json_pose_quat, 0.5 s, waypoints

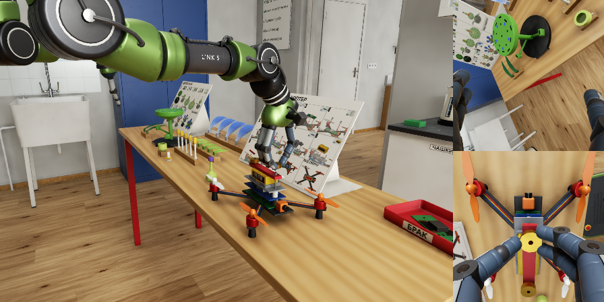R 570 -218 924, -2 0 -100, -99 12 2, 16, tips 0 -16 145, 12 17 146, -12 16 146. L 482 494 1065, 59 41 -70, -58 -39 -72, 126, tips 0 75 145, 12 -74 147, -12 -74 147. Base. Camera 52 -688 1148, 59 76 -27, 79 -62 -1
{"right": {"position": [0.570, -0.218, 0.924], "rotation": [0.008, 0.665, -0.747, -0.007], "gripper": 0.016, "thumb": [0.000, -0.016, 0.145], "index": [0.012, 0.017, 0.146], "middle": [-0.012, 0.016, 0.146]}, "left": {"position": [0.482, 0.494, 1.065], "rotation": [0.345, -0.815, 0.430, -0.180], "gripper": 0.126, "thumb": [0.000, 0.075, 0.145], "index": [0.012, -0.074, 0.147], "middle": [-0.012, -0.074, 0.147]}, "base": [0.000, 0.000, 0.000]}

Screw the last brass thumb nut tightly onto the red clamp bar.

{"right": {"position": [0.571, -0.216, 0.916], "rotation": [0.007, 0.665, -0.747, -0.008], "gripper": 0.001, "thumb": [0.000, -0.008, 0.141], "index": [0.012, 0.010, 0.144], "middle": [-0.012, 0.008, 0.144]}, "left": {"rotation": [0.345, -0.815, 0.430, -0.179]}}
